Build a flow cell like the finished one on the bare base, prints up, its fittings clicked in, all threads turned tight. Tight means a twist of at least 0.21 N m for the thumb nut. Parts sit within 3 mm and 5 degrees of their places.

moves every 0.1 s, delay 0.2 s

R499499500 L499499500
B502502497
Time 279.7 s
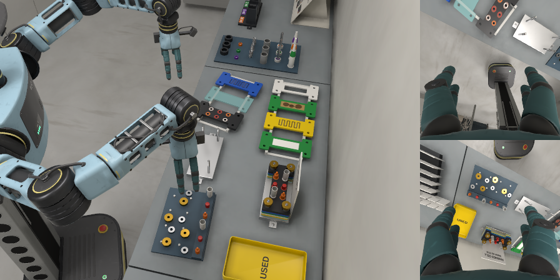C549 R487705408500600500480500598111t519434631i519566631m481566631r481434631e429662358 L471709523500600500520500402112t519566631i519434631m481434631r481566631e401666553

L498500500 B506508490
B513516480
B519524469
B526531459
B532538451
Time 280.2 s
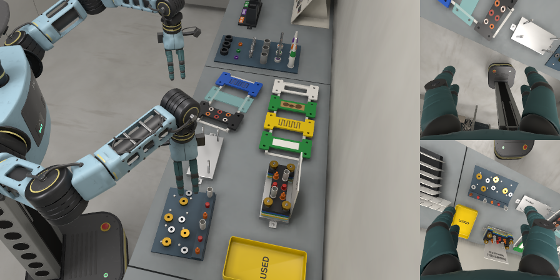C549 R488704406500600500484500599111t519434631i519566631m481566631r481434631e429662360 L476709522500600500516500401112t519566631i519434631m481434631r481566631e406666555

B537544443
B541548437
B545551432
B547553429
B548554427
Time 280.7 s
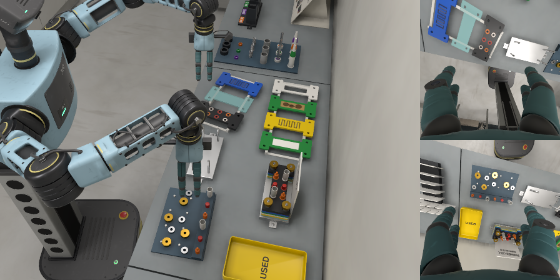C549 R492705405500600500503500600111t519434631i519566631m481566631r481434631e425662369 L502710521500600500497500400112t519566631i519434631m481434631r481566631e437666565

B548554427
R498500500 B547553429
B545551432
B541547436
B537543442
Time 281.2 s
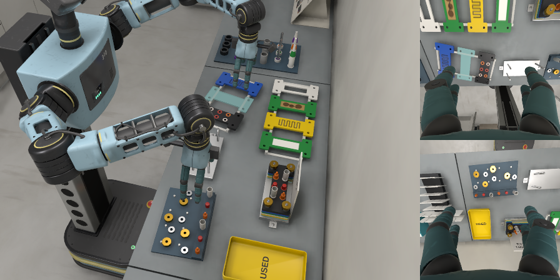C549 R496705400500600500528500596111t519434631i519566631m481566631r481434631e422662383 L536710510500600500472500404112t519566631i519434631m481434631r481566631e484666569

B532538450
L497498499 B526532459
B520524469
B513516479
B507508489
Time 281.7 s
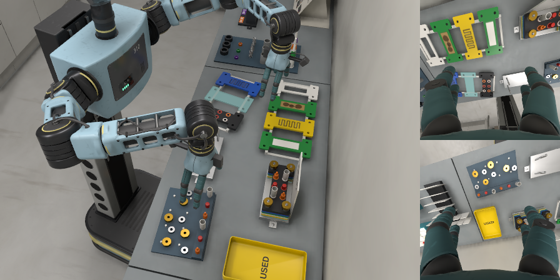C549 R499705396500600500545500589111t519434631i519566631m481566631r481434631e422662393 L558710497500600500455500411112t519566631i519434631m481434631r481566631e520666564

hold
hold
hold
hold
hold
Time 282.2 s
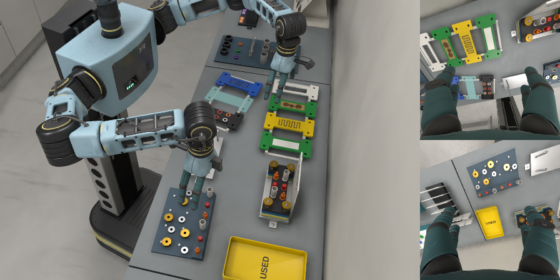C549 R498705395500600500548500588111t519434631i519566631m481566631r481434631e422662395 L560709494500600500452500412112t519566631i519434631m481434631r481566631e527666562

hold
hold
hold
hold
hold
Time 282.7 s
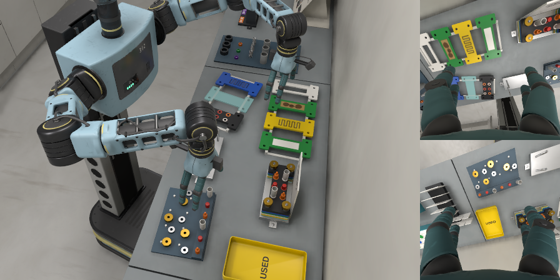C549 R498705395500600500548500588111t519434631i519566631m481566631r481434631e423663395 L561710494500600500452500412112t519566631i519434631m481434631r481566631e527666562

hold
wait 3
R494506502500504500500t500508500i500492500m500492500r500508500 L493506510t500492500i500508500m500508500r500492500
R490515503500509500500t500512500i500488500m500488500r500512500 L486513520t500488500i500512500m500512500r500488500
R484525505500515500500t500511500i500489500m500489500r500511500 L478522532t500489500i500511500m500511500r500488500
R481531506500519500500t500511499i500490499m500490499r500510499 L473527540500499500500t500489500i500511500m500511500r500489500
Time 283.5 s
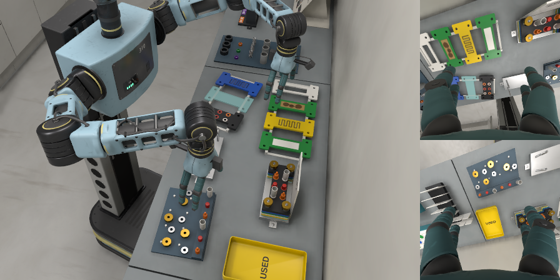C549 R498705395500600500548500588111t519436631i519564631m481564631r481436631e422663395 L560710494500600500452500412112t519564631i519436631m481436631r481564631e527666563

R478535507500522500500t500511499i500489499m500489499r500511499 L470530545t500489500i500511500m500511500r500489500
R477536506500523500500t500510496i500489496m500489496r500511496 L469532547t500489500i500511500m500511500r500489500
R477537506500523500500t500506501i500491501m500491501r500509501e480512494 L469533547500499501500t500496500i500507500
R477537506500522500500t500520496i500470497m500470497r500530497 L468533547t500481498i500530496m500530496r500470496
R478537506501522500500t500505500i500492500m500492500r500508500 L468533547t500495500i500507500m500507500r500493500
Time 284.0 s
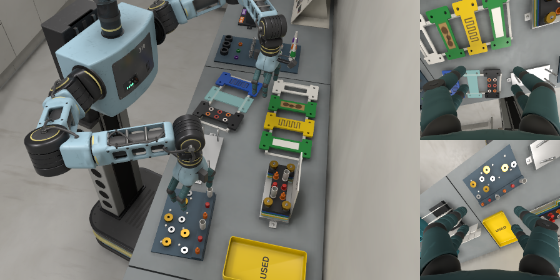C549 R491718397500600500570500572074t519456630i519546630m481546630r481454630e414668391 L550721510501600500453500412075t519545631i519454631m481454631r481546631e525671582

R478537506501522500500t500511498i500482496m500482496r500518496 L468533547t500502500i500496500m500496500r500504500
R478537506500523500500t500514496i500477491m500477491r500523491 L468533547501499501500t500508500
R478536506500522500500t500513496i500480493m500481493r500519493 L468533547
R479533505500521500500t500485500i500522500m500522500r500478500 L469534546t500502500
R481529504500518500500t500479501 L470537544500499500500
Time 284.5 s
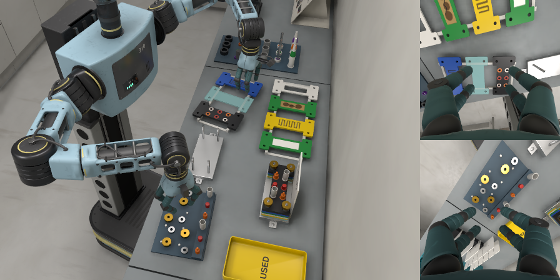C549 R482734399500600500589500545030t519474628i519520627m481520627r481480627e406674389 L537735529500600499454500411062t519540631i519461631m481462631r481538631e515681603

R486522504500514500500i500526502m500525502r500475502 L474540538500499500500
R490515503500509500500 L479543530
R494508502500505500500 L487544519
R497504500 L493543509501499500500
R499501500 L498534503
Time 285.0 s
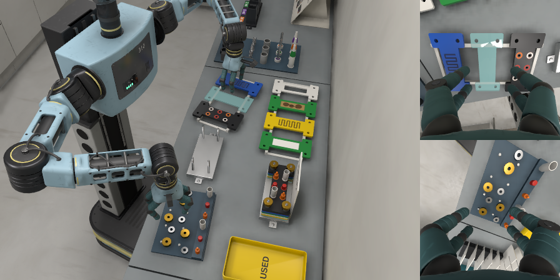C549 R475745401500600500598500522065t519459627i519540627m481540627r481460627e400679388 L525751546501600499455500411067t519542631i519458631m481459631r481541631e499690618

Rm500501500r500499500 L499525501500499500500
L499513501
hold
hold
L499500500
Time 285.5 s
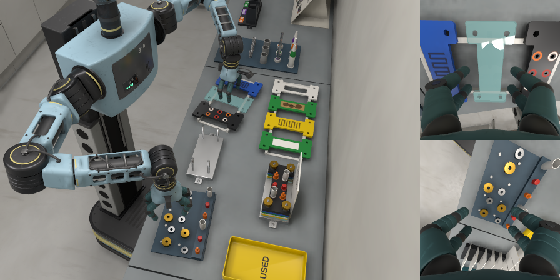C549 R474747401500600500598500520067t519458627i519542627m481541627r481459627e400680388 L524765549500600500456500410067t519542631i519458631m481459631r481541631e498692618

hold
hold
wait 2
R498499500
L498499500
hold
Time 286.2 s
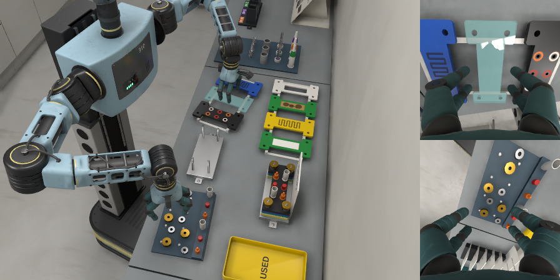C549 R474746401500600500598500520067t519458627i519542627m481541627r481459627e400680388 L524765549500600500456500410067t519542631i519458631m481459631r481541631e498692618

hold
hold
L500499501
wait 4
L499510500
L500520500
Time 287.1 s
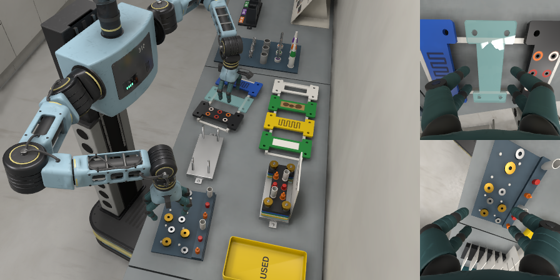C549 R474746401500600500598500520067t519458627i519542627m481541627r481459627e399680388 L524765549500600500456500410067t519542631i519458631m481459631r481541631e498692618

L500525500
L500521500
L499513501
hold
hold
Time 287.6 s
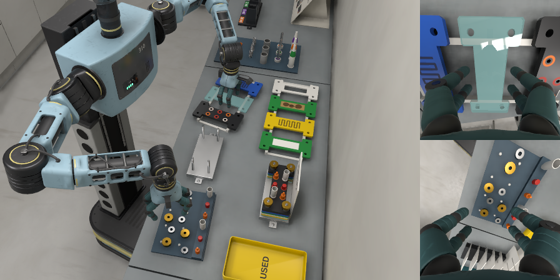C549 R474746401500600500598500520067t519458627i519542627m481541627r481459627e399680388 L524773548500600500456500410067t519542631i519458631m481459631r481541631e501692617

Lt500494500i500505500m500505500r500494500
Lt500498500i500503500m500503500r500497500
Lt500491499i500514498m500514498r500486498
Lt500495500i500505500m500505500r500495500
Lt500495500i500505500m500505500r500495500
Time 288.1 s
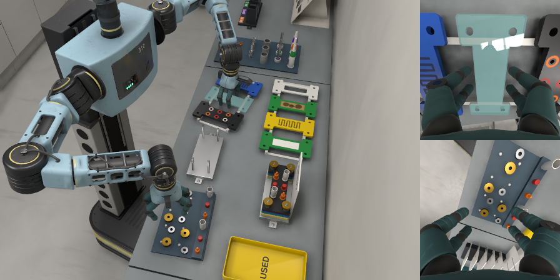C549 R474746401500600500598500520067t519458627i519542627m481541627r481459627e399680388 L524774549500600500456500410061t519538631i519462631m481462631r481537631e501692617

Lt500497500i500506500m500506500r500494500
Lt500488498i500519496m500520496r500481496
Lt500480495i500530490m500531490r500469490
Lt500479494i500532488m500533488r500466488
Lt500481495i500530490m500530490r500469489
Lt500483496i500528491m500528491r500471491
Lt500484496i500526492m500526492r500473492
Lt500485497i500525493r500474493
Li500524493m500525493r500475493
Lt500486497m500524493
L499492500500502500500i500523494r500476493
L499480500500504500500
L499467498500508499500
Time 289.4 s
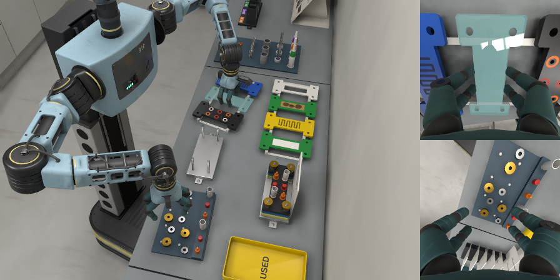C549 R474746401500600500598500520067t519458627i519542627m481541627r481459627e399680388 L524774549500600500456500410046t519532631i519469631m481469631r481531631e501692617

L497458494500514500500
L495456488500519500500
L493459480500523500500
L490467471500524500500
Re500500500 L488475463500524500500e533486474
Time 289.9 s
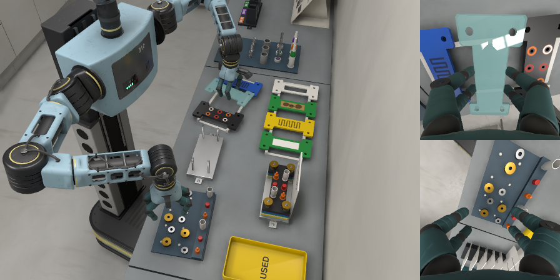C549 R474746401500600500598500520067t519458627i519542627m481541627r481459627e399680388 L524761547501600500444500417046t519532630i519469631m481469631r481531631e499691618

L485484456500524500500e540483464
Re500497500 L483490450500523500500e544480453
L481494445500523500500
L480496443500523500500
L479497442500524501500
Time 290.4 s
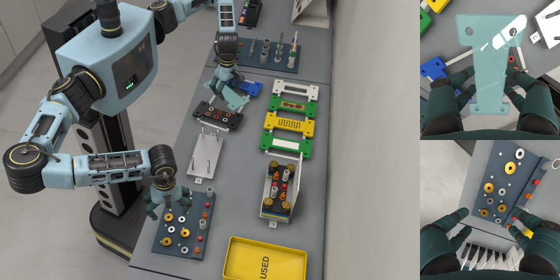C549 R474746401500600500598500520067t519458627i519542627m481541627r481459627e399680388 L519751531501600500419501441046t519532630i519469631m481469631r481531631e512686607

L479497442499524501500
L479497442499524501500e523491434
L480497441499523500500e517492434
L480497441499523500500e511493433
L480497441499523500500e505496434
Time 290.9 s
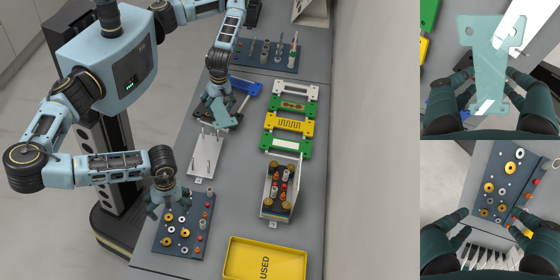C549 R474746401500600500598500520067t519458627i519542627m481541627r481459627e399679388 L511749507500600501404501472046t519531630i519469631m481469631r481531631e527680580

L481497444499523500500
L482498448498522500500
R499499502 L485501458498519500500
L490506470498515501500
L494512484499511501500
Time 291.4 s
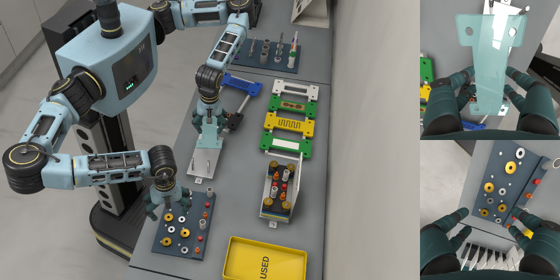C549 R474746401500600500598500520067t519458627i519542627m481541627r481459627e399679388 L503748483501600501400501505046t519531630i519469631m481469631r481531631e529678553

L498515493499508500500
L499514499499506500500
hold
hold
hold
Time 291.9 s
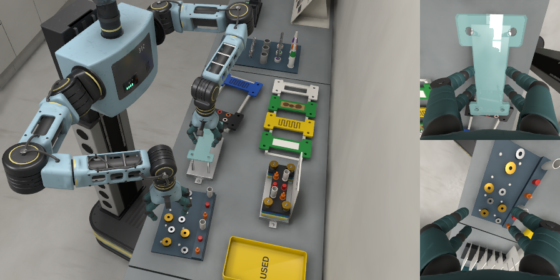C549 R474746401500600500598500520067t519458627i519542627m481541627r481459627e399679388 L501753475500600500402500522046t519531630i519469631m481469631r481531631e528681544

hold
hold
hold
L500500502
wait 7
L500501502
L500503502500499500500
L500506502
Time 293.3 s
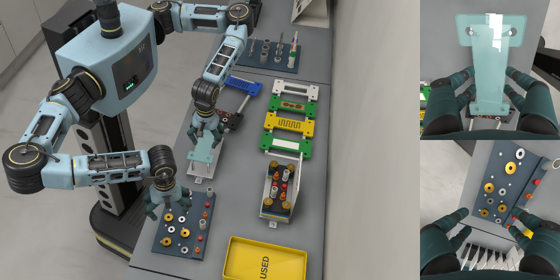C549 R474746401500600500598500520067t519458627i519542627m481541627r481459627e399679389 L501754475500600500403500523046t519531630i519469631m481469631r481531631e528682544

L499508502
L499515502
L500522502
L500529501
L500531501
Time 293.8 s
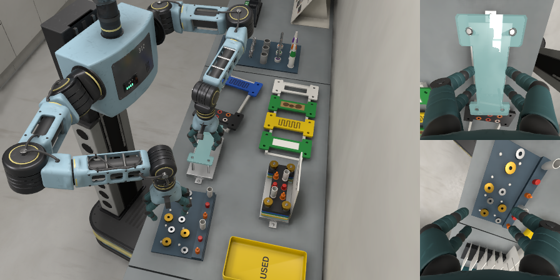C549 R474746401500600500598500520067t519458627i519542627m481541627r481459627e399679389 L501758475500600500403500522046t519531630i519469631m481469631r481531631e529683544

L499528501
L499522502
L499514502
hold
hold
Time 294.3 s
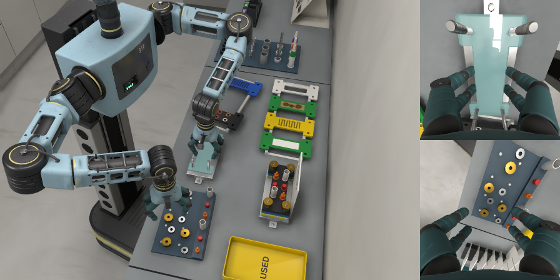C549 R474746401500600500598500520067t519458627i519542627m481541627r481459627e399679389 L501769475500600500403500522046t519531630i519469631m481469631r481531631e528689542

hold
L500499501
hold
Lt500493499i500512498m500512498r500488498
L500500501t500501500i500501500m500501500r500501500
Lt500502500i500498500m500498500r500502500
Lt500504500i500496500m500496500r500504500
Lt500509500i500490500m500490500r500509500
hold
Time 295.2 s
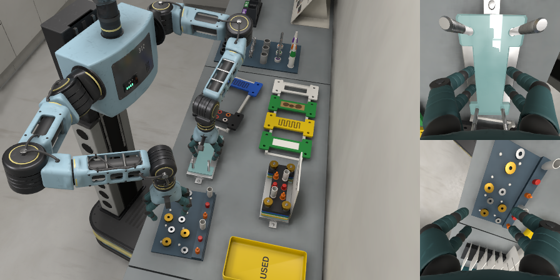C549 R474746401500600500598500520067t519458627i519542627m481541627r481459627e399679389 L501771475500600500403500522051t519534631i519467631m481467631r481534631e528690542

L499493502500498499500t500505500i500494500m500494500r500505500
L500481502500495499500t500501500
L502469503500490500500
L506460504500484500500
L513460507500480500500e502478514
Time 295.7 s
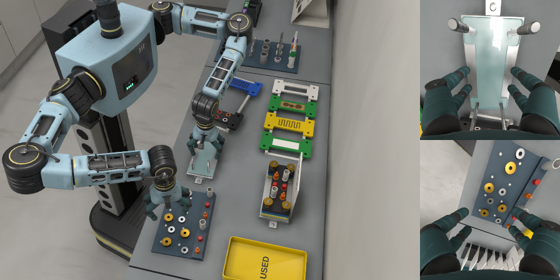C549 R474746401500600500598500520067t519458627i519542627m481541627r481459627e399679389 L501767475501600500402501519067t519542631i519459631m481459631r481541631e528689542

L520465511500477500500
L529474515500476500500
L536483519500476500500
L544492522500476500500
L549499524500476500500
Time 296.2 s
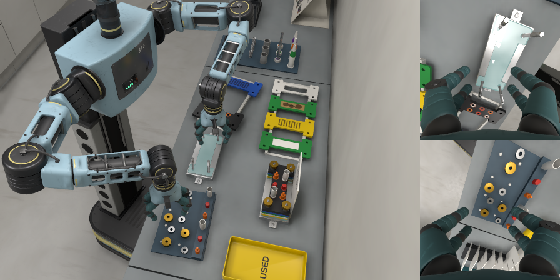C549 R474746401500600500598500520067t519458627i519542627m481541627r481459627e399679388 L508753479501600500401501489067t519542631i519459631m481458631r481541631e529681549

L553503526500476500500
L554505527500476500500
L555505527500476500500
L555506527500476499500
L554506527500476499500
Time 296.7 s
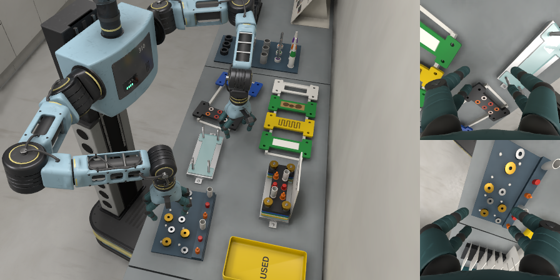C549 R474746401500600500598500520067t519458627i519542627m481541627r481459627e399679388 L530753489500600500410500455067t519542631i519459631m481458631r481541631e530682563

L554506527501476499500
L554505527500476499500
L555505527500476499500e499501506
L555505526500476499500
L555505526500476499500
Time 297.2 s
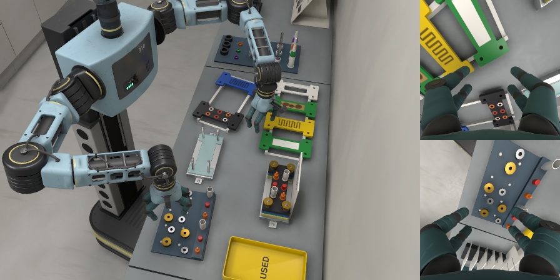C549 R474746401500600500598500520067t519458627i519542627m481541627r481459627e399679388 L553756500500600500431500427067t519542631i519459631m481458631r481541631e530684571

L552505525500477499500
L549505524500478499500
L540507520500481499500
L528512514500484499500
L516515507500488499500
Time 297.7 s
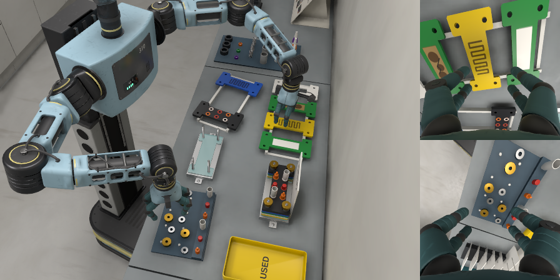C549 R474746401500600500598500520067t519458627i519542627m481541627r481459627e399679389 L575758510500600500460500408067t519542631i519459631m481458631r481541631e530686570

L506517503500492499500
L501514501500495499500
hold
hold
L499500500
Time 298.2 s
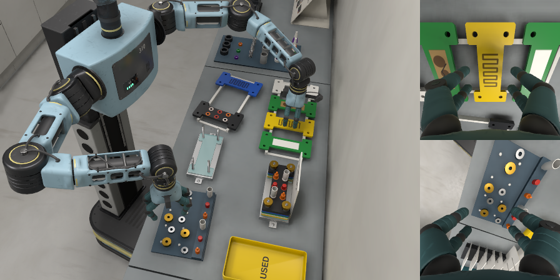C549 R474746401500600500598500520067t519458627i519542627m481541627r481459627e399679389 L581764513500600500474500403067t519542631i519459631m481458631r481541631e530689568

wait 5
L498499500
hold
hold
hold
hold
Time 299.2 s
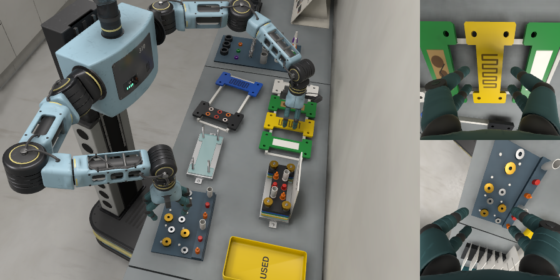C549 R474746401500600500598500520067t519458627i519542627m481541627r481459627e399679389 L581765513500600500474500403067t519542631i519459631m481458631r481541631e530690567

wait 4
L499510501
L499520502
L499525502
L499522501
L499513501
L499506501
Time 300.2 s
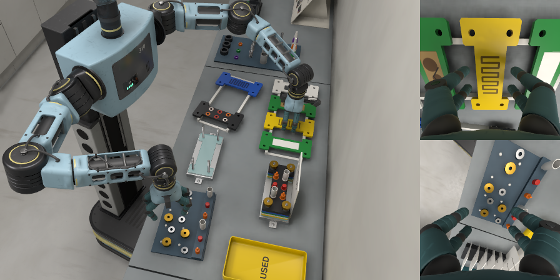C549 R474746401500600500598500520067t519458627i519542627m481541627r481459627e399679389 L581771513500600500474500403067t519542631i519459631m481458631r481541631e530692566

hold
Lt500493500i500506500m500506500r500494500
Lt500497500i500503500m500503500r500497500
Lt500490500i500514499m500514499r500486499
Lt500495500i500505500m500505500r500495500
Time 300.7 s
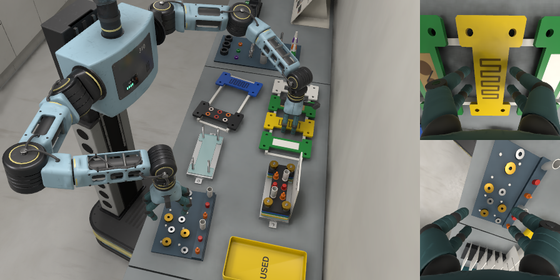C549 R474746401500600500598500520067t519458627i519542627m481541627r481459627e399679389 L581773513500600500474500403061t519538631i519461631m481461631r481539631e530694566

Lt500495500i500505500m500505500r500495500
Lt500496500i500507499m500507499r500492499
Lt500487497i500521495m500521495r500479495
Lt500480495i500532490m500532490r500468490
Lt500479494i500533488m500533488r500467488
Lt500481495i500531489m500531489r500469489
Lt500483496i500529491m500529491r500471491
Lt500484496i500527492m500527492r500473492
Li500526492m500526492r500474492
Lt500485497i500525493m500525493r500475493
hold
L499493501500501500500
L499481501500502500500
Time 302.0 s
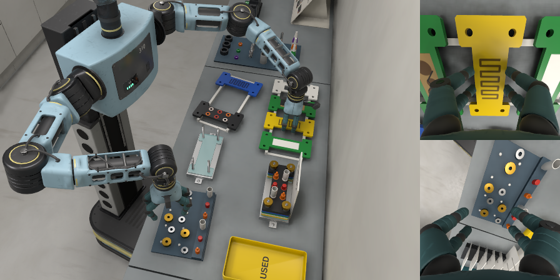C549 R474746401500600500598500520067t519458627i519542627m481541627r481459627e399679389 L581773513500600500474500403046t519531630i519469631m481469631r481531631e530694566

L497472499500505500500
L493470497500509500500
L484475494500514500500
L473482489500517500500
L463487484500520500500
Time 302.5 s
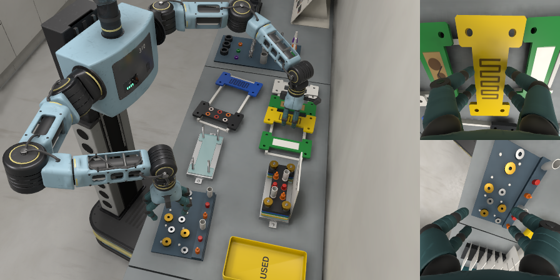C549 R474746401500600500598500520067t519458627i519542627m481541627r481459627e399679389 L580765512501600500468500405046t519531630i519469631m481469631r481531631e530691568

L456490481500522500500
L453490479500523501500e499491503
L451490478500524501500e500492499
L450490478500524501500e500490496
L450490478500524501500e501493492
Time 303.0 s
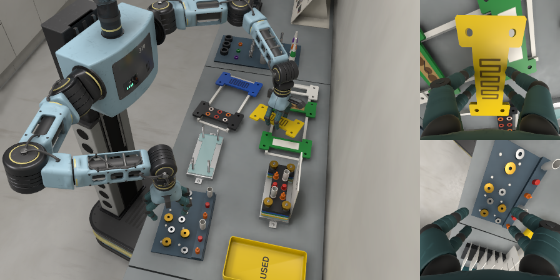C549 R474746401500600500598500520067t519458627i519542627m481541627r481459627e399679389 L564760505501600500441500419046t519531630i519469631m481469631r481531631e530687571

L450491478500524501500
L451490478500524501500
L451490478500524500500
L451490478500524500500
L451490478500524500500
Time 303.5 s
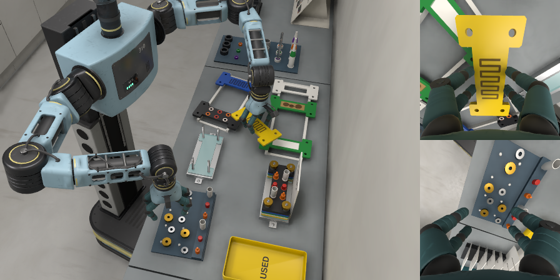C549 R474746401500600500598500520067t519458627i519542627m481541627r481459627e399679389 L544756495501600500417500445046t519531630i519469631m481469631r481531631e530683569

L451490478500524501500
L451490479500524501500
L451490479500523501500
L451490479500523501500
L451490478500523501500e497494468
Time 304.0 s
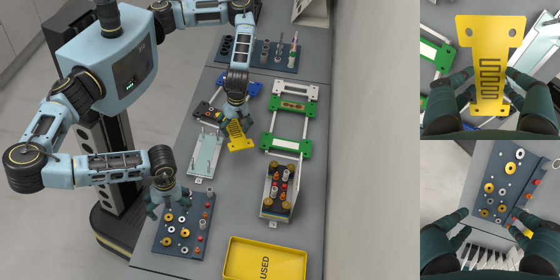C549 R474746401500600500598500520067t519458627i519542627m481541627r481459627e399679389 L524752486501600500403501477046t519531630i519469631m481469631r481531631e530682561

L454492480500523500500e496493469
L459493482500520500500
L469498487499517500500
L479504492499514501500
L489510497499511501500
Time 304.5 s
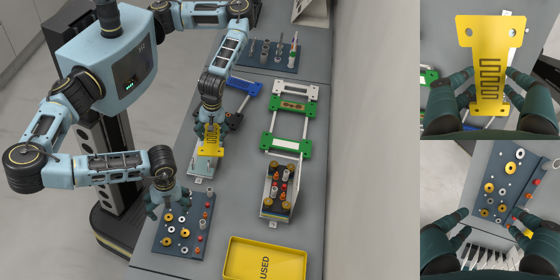C549 R474746401500600500598500520067t519458627i519542627m481541627r481459627e399679388 L504749477501600500400501509046t519531630i519469631m481469631r481531631e529679549

L495514500500508501500
L498512501500505500500
L500508501
L500503501
hold
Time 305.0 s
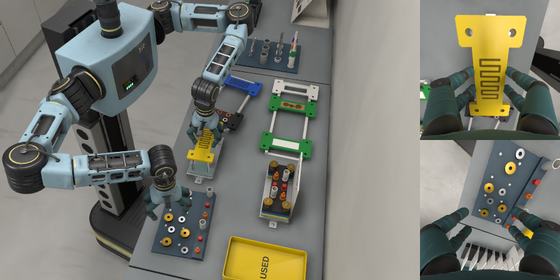C549 R474746401500600500598500520067t519458627i519542627m481541627r481459627e399679388 L501753475500600500403500522046t519531630i519469631m481469631r481531631e528681544

hold
hold
hold
L500499502
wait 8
L500501502
L499503501
L499506501
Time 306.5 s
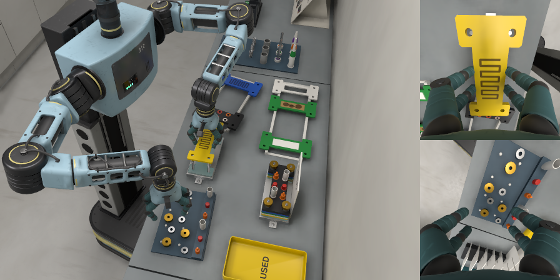C549 R474746401500600500598500520067t519458627i519542627m481541627r481459627e399679388 L501754475500600500403500523046t519531630i519469631m481469631r481531631e528682544

L499509501
L500516501
L500523502499500500500
L500529502
L499531502
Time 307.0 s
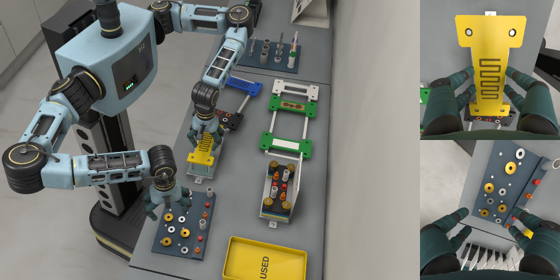C549 R474746401500600500598500520067t519458627i519542627m481541627r481459627e399679388 L501758475500600500403500523046t519531630i519469631m481469631r481531631e528683544

L499528501
L499522501
L500513501
hold
hold
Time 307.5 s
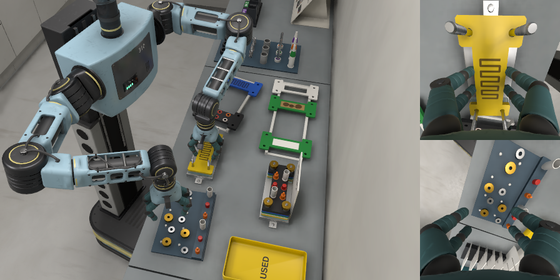C549 R474746401500600500598500520067t519458627i519542627m481541627r481459627e399679388 L501770475500600500403500523046t519531630i519469631m481469631r481531631e528689542

hold
L499500502t500489498i500519495m500519495r500481495
L499501501t500496500i500506499m500506499r500494499
Lt500501500i500499500m500499500r500501500
L500500501t500503500i500497500m500497500r500503500
Lt500505500i500495500m500495500r500505500
